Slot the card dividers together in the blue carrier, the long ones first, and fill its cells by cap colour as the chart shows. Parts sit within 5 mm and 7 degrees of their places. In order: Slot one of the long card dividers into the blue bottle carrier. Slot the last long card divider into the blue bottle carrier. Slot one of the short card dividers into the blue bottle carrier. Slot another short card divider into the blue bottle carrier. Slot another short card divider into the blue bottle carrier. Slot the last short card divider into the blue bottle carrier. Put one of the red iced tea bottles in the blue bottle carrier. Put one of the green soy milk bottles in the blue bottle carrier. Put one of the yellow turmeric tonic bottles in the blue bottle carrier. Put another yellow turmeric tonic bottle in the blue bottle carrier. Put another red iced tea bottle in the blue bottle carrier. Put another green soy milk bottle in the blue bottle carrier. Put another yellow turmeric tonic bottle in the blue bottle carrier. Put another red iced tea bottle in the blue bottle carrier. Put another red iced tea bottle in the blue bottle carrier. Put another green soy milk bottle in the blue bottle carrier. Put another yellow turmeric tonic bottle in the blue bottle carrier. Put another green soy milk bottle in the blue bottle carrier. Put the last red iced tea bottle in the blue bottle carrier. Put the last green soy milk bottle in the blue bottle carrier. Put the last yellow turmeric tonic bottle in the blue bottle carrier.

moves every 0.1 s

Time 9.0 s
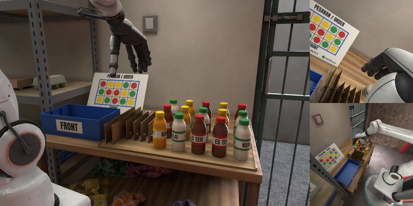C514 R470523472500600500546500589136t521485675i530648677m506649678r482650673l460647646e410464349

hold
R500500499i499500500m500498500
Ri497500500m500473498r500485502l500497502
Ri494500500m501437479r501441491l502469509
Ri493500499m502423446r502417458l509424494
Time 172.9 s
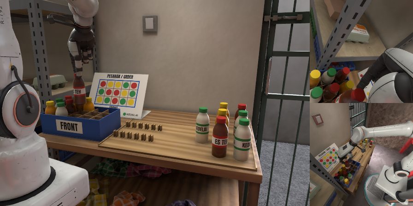C514 R416529494500600499455501589013t522542676i523588678m509564589r485561579l468560572e418442367

R500519500
R500524500
R500527499
R501528499
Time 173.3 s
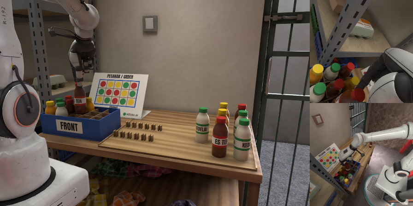C514 R416539494500600500455501589013t522542676i523588678m509564589r485561579l468560572e419442370

R501530499
R501531499
R500530499
R500526499
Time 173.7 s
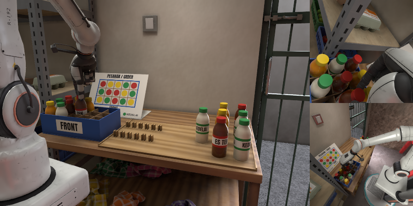C514 R416554494500600500455501589013t522542676i523588678m509564589r485561579l468560572e420443375

R500518499
R501511498
R501504499
hold
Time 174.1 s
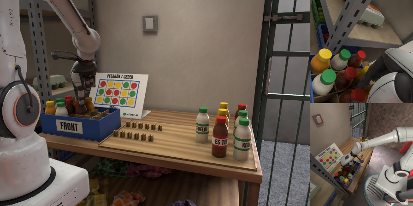C514 R416559494500600500455500589013t522542676i523588678m509564589r485561579l468560572e420443378

hold
Rt503518495i502482495
Rt501507498i500493498
R500498499t500499500i500501500
R500496499
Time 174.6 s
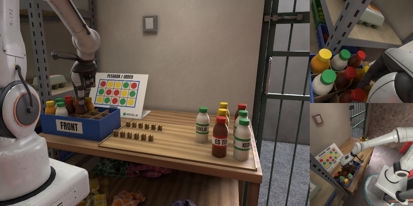C514 R416559494500600500455500589015t523541676i522590678m509564589r485561579l468560572e420443378

R501490499t500498500i501501500
R504484497t500498500i500502500
R519483490t500495500i500506500m500499502r500499501l500499501
R534487483t499491500i499511500m500499508r500498506l501498505
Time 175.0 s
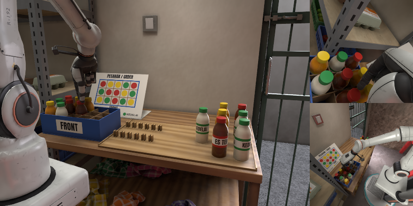C514 R419553492501600500455500589019t523538676i523593678m509564589r485560579l468560572e420443374

R544493478500500500500t499493500m500497511r500498505l502496506
R548497476i499505500m500498510r500498509l501499506
R549500476m500500508l500500502
R550500476r500499506l500500502
